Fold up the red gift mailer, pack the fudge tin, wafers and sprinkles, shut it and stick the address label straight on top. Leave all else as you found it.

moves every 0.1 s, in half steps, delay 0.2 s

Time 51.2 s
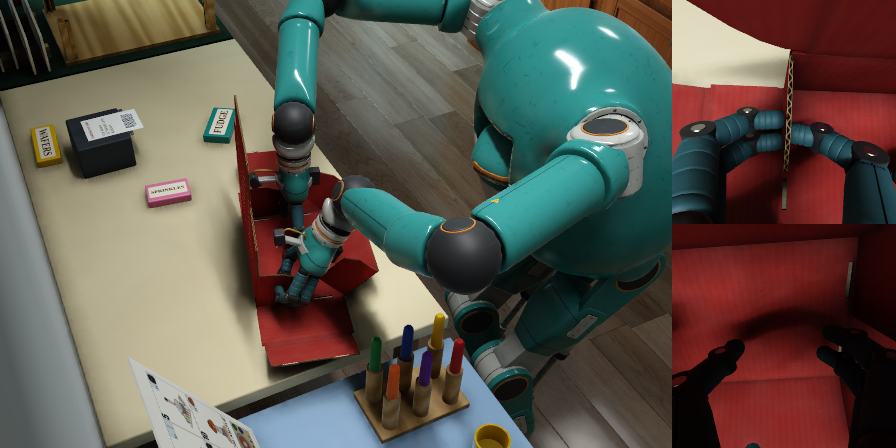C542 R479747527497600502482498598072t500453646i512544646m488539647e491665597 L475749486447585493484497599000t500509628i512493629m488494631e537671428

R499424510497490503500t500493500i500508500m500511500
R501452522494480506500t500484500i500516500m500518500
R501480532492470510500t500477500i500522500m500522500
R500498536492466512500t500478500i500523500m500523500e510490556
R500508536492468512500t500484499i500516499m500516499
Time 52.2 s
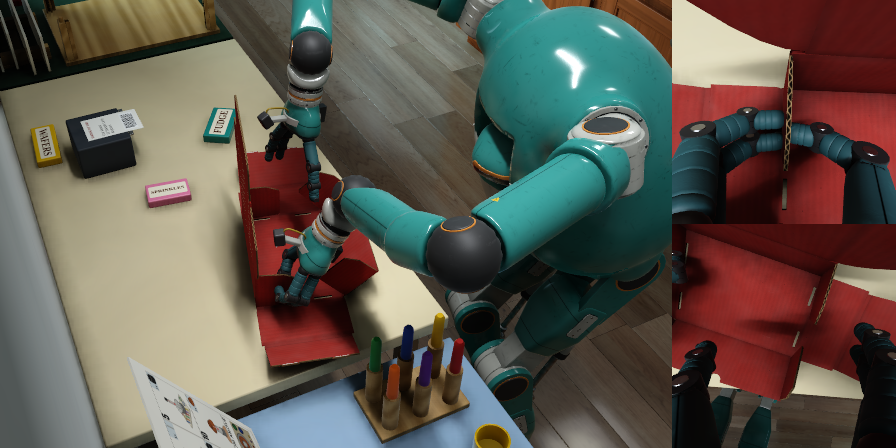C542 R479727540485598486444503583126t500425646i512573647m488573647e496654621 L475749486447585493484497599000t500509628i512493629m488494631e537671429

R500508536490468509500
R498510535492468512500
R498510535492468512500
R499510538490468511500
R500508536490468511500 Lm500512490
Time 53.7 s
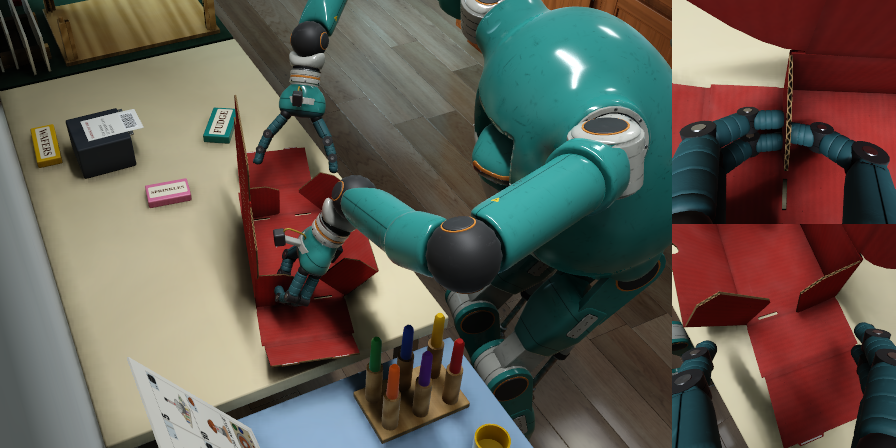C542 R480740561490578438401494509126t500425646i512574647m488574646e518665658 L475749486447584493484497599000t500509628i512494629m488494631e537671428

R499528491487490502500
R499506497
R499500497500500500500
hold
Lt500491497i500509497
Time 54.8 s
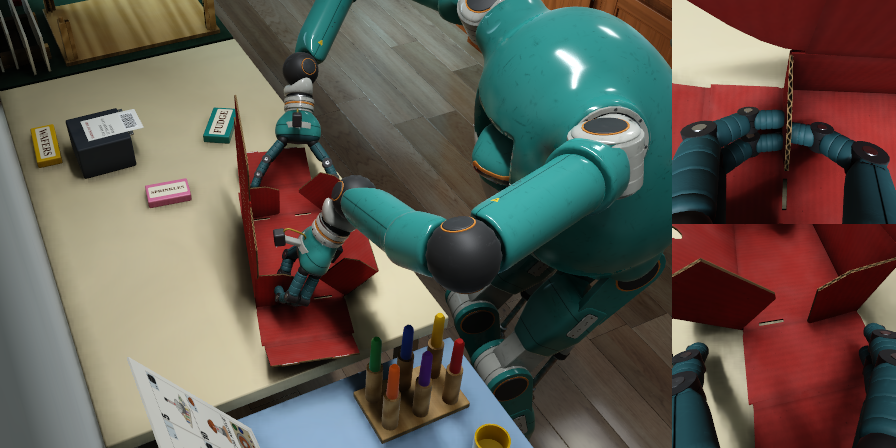C542 R480750557497567426400493498126t500418642i512581644m488581644e516677658 L475749486447585493484497599000t500509628i512494630m488494630e537671428

hold
hold
hold
R503506480494504500500t500505504i500495503m500494503 Lm500513488
R506512460489510502500i500494504m500494504
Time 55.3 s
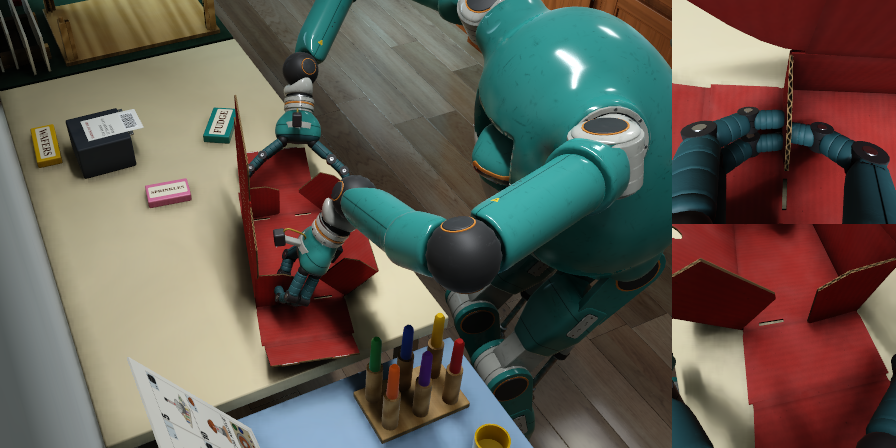C542 R480750557497567426400493498126t500398626i512602629m488602629e516677658 L475749486447585493484497599000t500509628i512494630m488494630e537671428

R505512455485510501500t500505504i500494503m500494503
R502506458484508497500t500501501i500499501m500499501
R489498471486504493500t500505504i500496503m500495504
R476488483486498491500t500501500i500498501m500498501
R471486486493492491500t500507505i500493504m500493504
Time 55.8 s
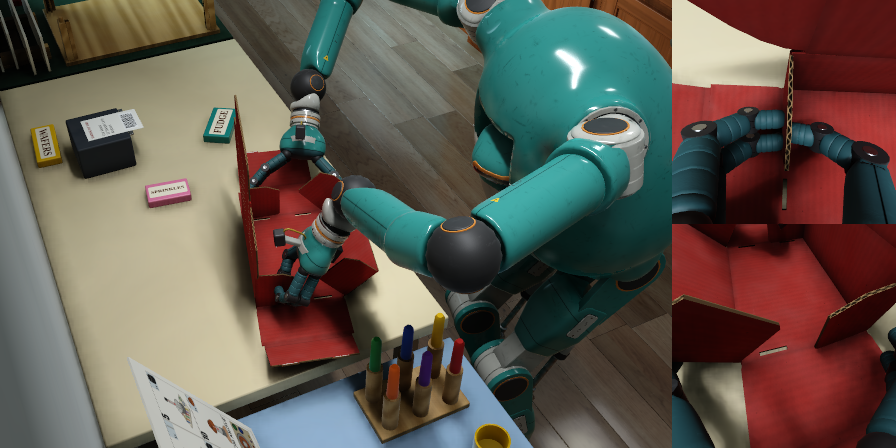C542 R481751547493558419400495505126t500402629i512596633m488595633e513682655 L475749486447585493484497599000t500509628i512494630m488494630e537671428

R470490483498488495500t500512508i500489506m500490505
R476494477499480497500t500514509i500489506m500489506
R482498473499476497500t500496497i500497502m500497502e478538465
R490498480499482497500i500490507m500493506e486532474
Rt500500501i500495503m500501500e496518488 Lt500491497i500512495
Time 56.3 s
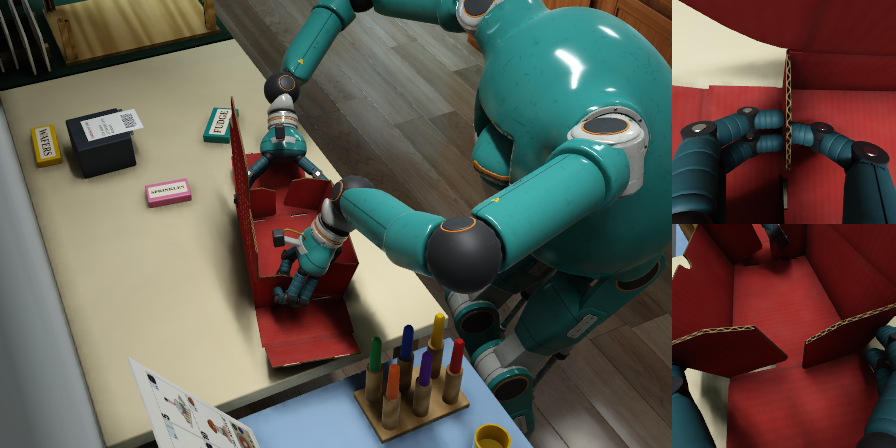C542 R474749543506554416400501493126t500410634i512589637m488583640e511691651 L474749485447584493483498599000t500509629i512493630m488494629e537671428

Rt500504504i500493504m500501499
Re498512493
R503500492501494498500
R502500494
R502500494t500504502
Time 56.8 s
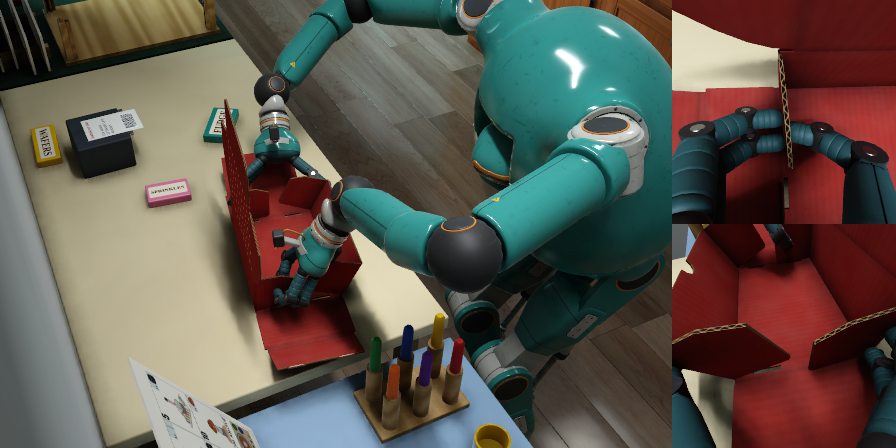C542 R473748542510553416401501489126t500405632i512593634m488584640e510696649 L474749485447584493483498598000t500509629i512492631m488494629e537671428

Lt500491496i500513493m500512490
hold
R502500494
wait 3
R498502495502498501500t500501501i500493504m500501499
R496502494502500501500t500497498i500500501m500508496
R494502494501502503500t500492494i500507496m500515491 Lm500512491
R493502495501504503500t500492494i500510494m500516490
R492502497502506501500t500494495i500508494
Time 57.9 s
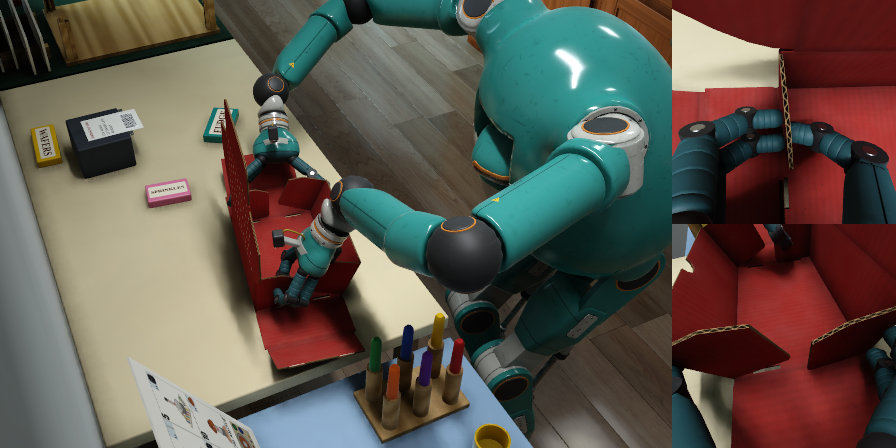C542 R473749542510553416401502489126t500406632i512592635m488586638e510697649 L474749485447585493483498598000t500509629i512492631m488494629e537671428

R492502499502506501500t500497497
R494502498500504500500
R497502497500502500500
R499502491500494500500
R501500485500488500500i500501499 Li500513492m500511492
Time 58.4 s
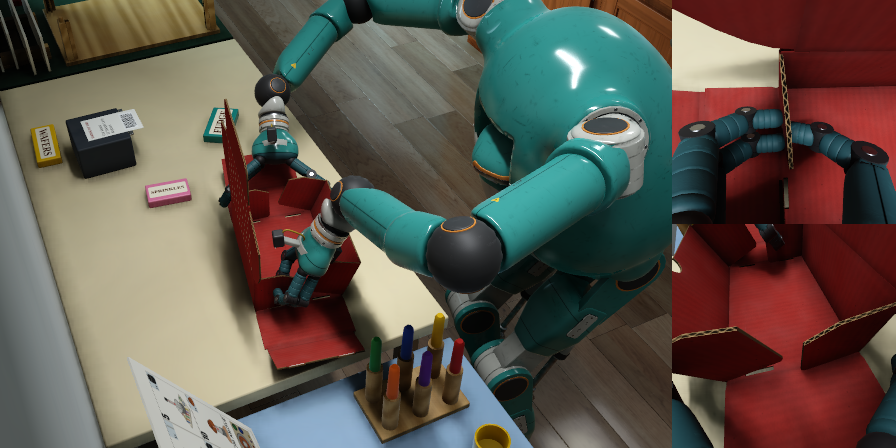C542 R471749542506554416400500493126t500397625i512601629m488602629e510697649 L474749485447585493483498598000t500509629i512492631m488494629e537671428

R500500483500486500500
R500500483500486500500
R500500487500492500500
hold
hold
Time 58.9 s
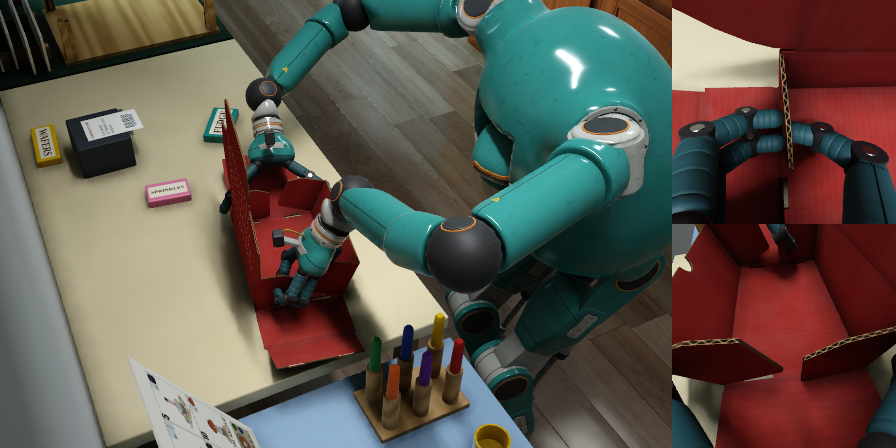C542 R472749539516553417402500481126t500398625i512601629m488602629e508699644 L474749485447585493483498598000t500509629i512492631m488494629e537671428

Rt500500499i500501500m500490506
R499500497t500501500i500500501m500487508
R500500500501502498500i500499500m500487508
R500500500501504498500i500499500m500497502
R502500501t500504504i500497502m500500501
R502500501503502499500
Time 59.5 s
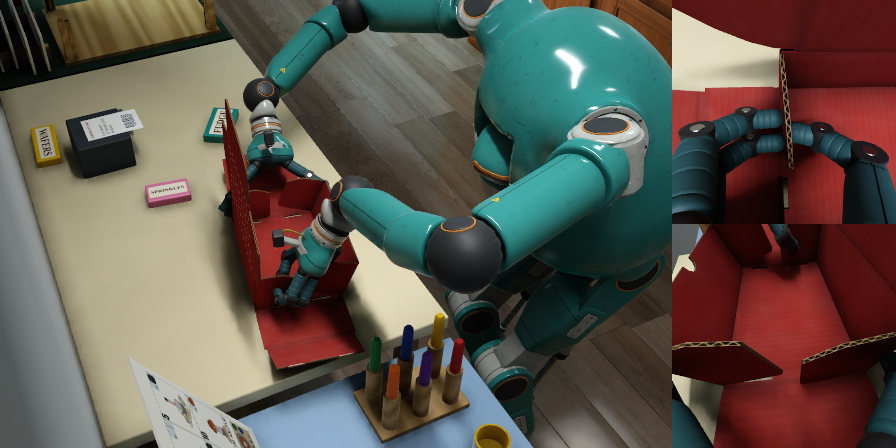C542 R472749539517553417402500481126t500399626i512602629m488593634e508700644 L474749485447585493483498598000t500509629i512492631m488494629e537671428

R499500502t500505505i500497503m500498501 Li500514491m500510493
R499500502501504498500t500504503i500498502
R499500502
R499500502
R499498502501502498500i500498501m500497501
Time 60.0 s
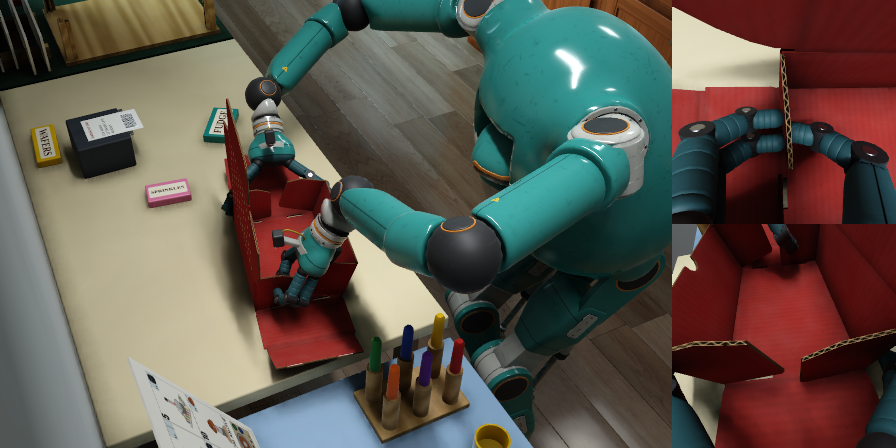C542 R472749540515553417402501483126t500401628i512599631m488593634e509699645 L474749485447585493483498598000t500509629i512492631m488494629e537671428

R499498502501504498500
Rt500502502m500497502
Ri500498501
Rt500503502
Ri500498501m500497501
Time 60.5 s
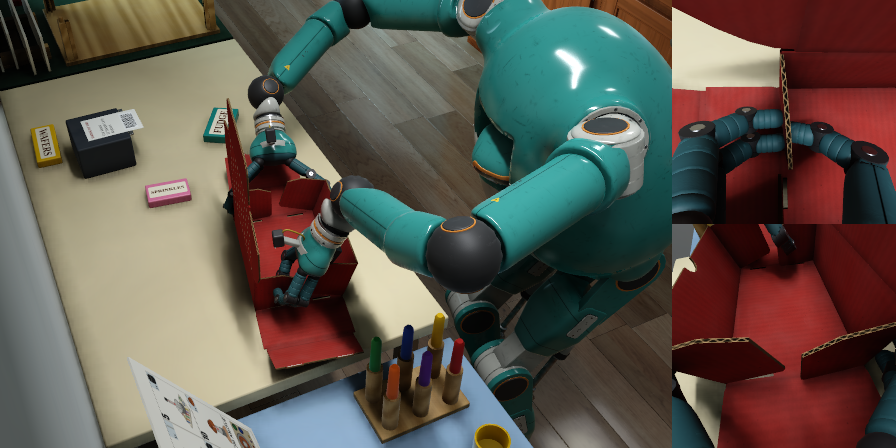C542 R473748540514553416401501485126t500402629i512597632m488591635e509698646 L474749485447585493483498598000t500509629i512492631m488494629e537671428

Rt500503502i500498501
Ri500497502m500497501
Lm500510494
Rt500501502
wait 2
R498500499t500503502i500497502m500498502
R496500499500498500500i500496503
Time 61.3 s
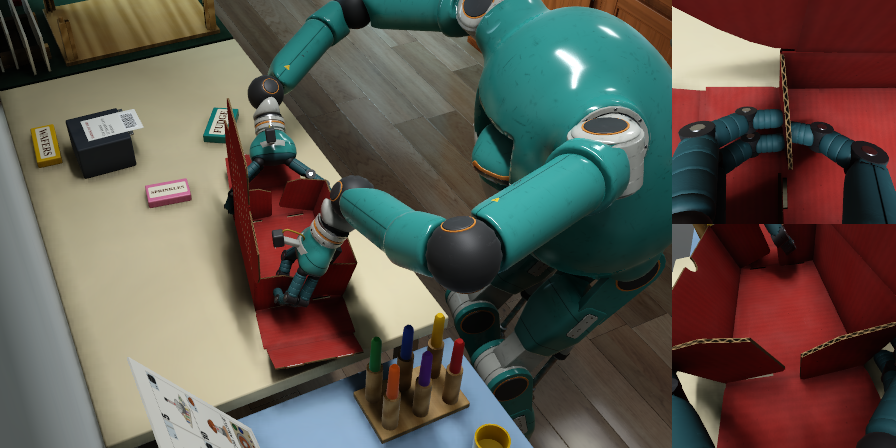C542 R472748540514553416401502485126t500402629i512595633m488590635e509698646 L474749485447585493483498598000t500509629i512492631m488494629e537671428

R496498499
Rm500497502
R496498499 Lt500491495i500515490m500509495
hold
Ri500497502
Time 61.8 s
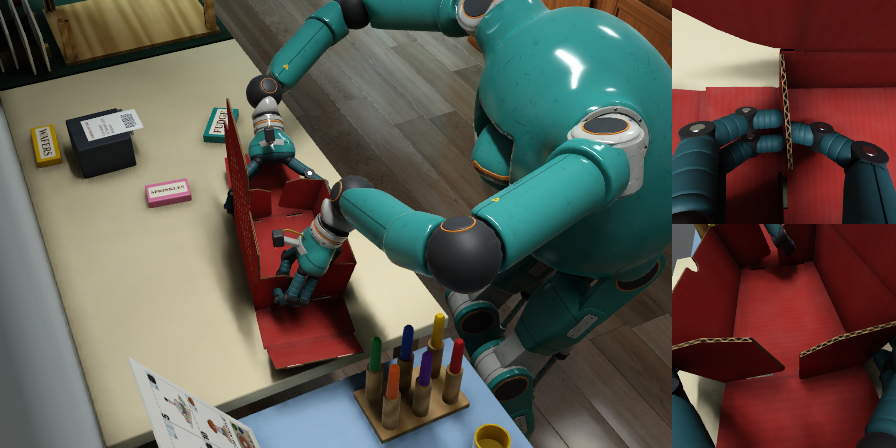C542 R472748540514553416401502484126t500403630i512594634m488590636e509698646 L474749485447585493483498598000t500509629i512492631m488494629e537671428

hold
hold
R498500499
hold
hold
Ri500497502
Rm500499501
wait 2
R498500495501496498500t500501501i500499501m500499500 L501516503
R497500490t500499500i500500501m500499500 L501518503t500490495i500516489m500509496
R498502489501496496500t500498499i500502499m500501499 L501520503
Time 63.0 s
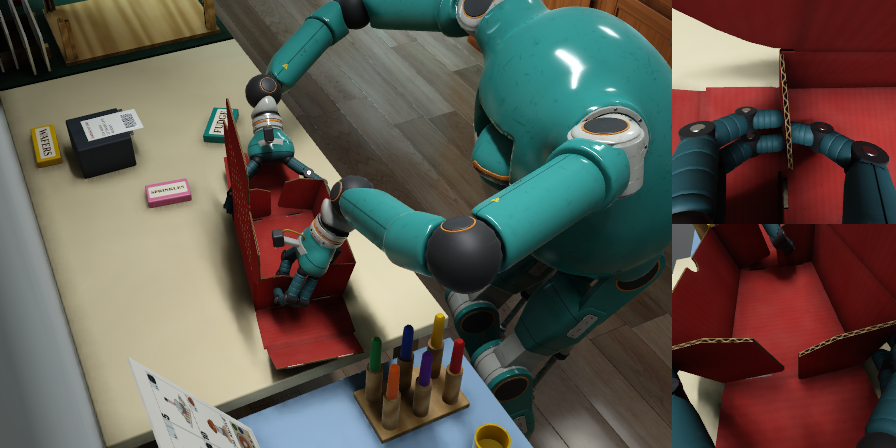C542 R472748540514553416401501484126t500403630i512594635m488589637e509698646 L474749485447585493483497598000t500509629i512492631m488494629e537671428

R498502489t500502501i500502498m500499501 L501522503
R494500492501498496500t500506504i500499500m500496502 Lt500488491i500513493m500509495
Ri500498501
R495498496501500496500t500506505
R494498498
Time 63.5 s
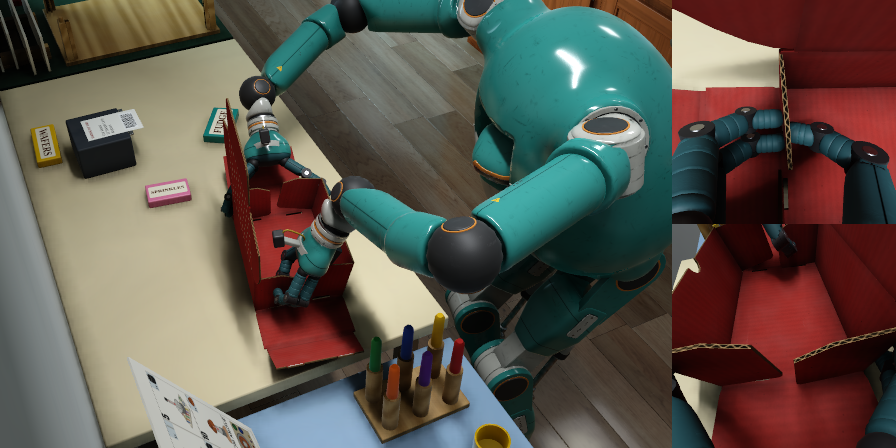C542 R471748539518553417402504481126t500401628i512595633m488590636e507699643 L474749485447584493483497598000t500509629i512492630m488494629e537671428

R494498498501502496500
R494498498
R496498499t500503502
R496498501m500498502
R496500501501500498500
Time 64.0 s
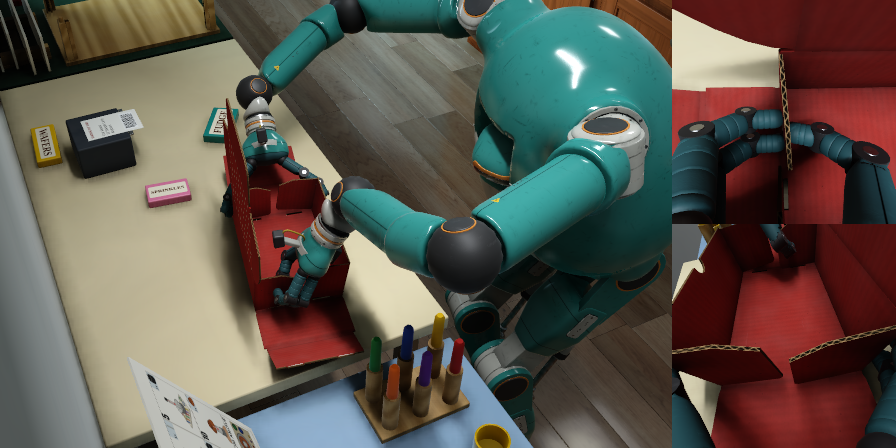C542 R470747539520553418402505480126t500404630i512594634m488588637e506699642 L474749485447584493483497598000t500509628i512492630m488494629e537671428

hold
R497500501i500499501m500497502
Rt500504503i500498501m500496502
R497500501501500498500t500505503i500497501
R499500504t500505504i500497502m500495503
Rt500506504i500497502m500494503
